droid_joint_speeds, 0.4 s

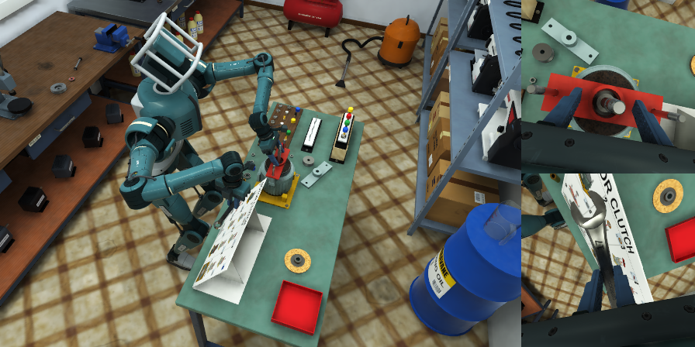R joints 127 64 -109 100 -72 101 -43, 430 -346 1101, 0 0 -100, 98 -20 0, 17. L joints 104 23 -107 107 -112 73 88, 502 44 971, 49 -1 -87, -3 -100 -1, 74. Torso joints 385. Base. Camera 699 -1061 2150, -16 63 -76, 96 29 4

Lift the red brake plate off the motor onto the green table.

[0.00, 0.00, 0.00, 0.00, 0.00, 0.00, 0.00, 1.00, -0.07, -0.01, -0.04, -0.01, -0.08, -0.03, 0.04, 0.32, 0.000, 0.000, 0.000, 0.000]
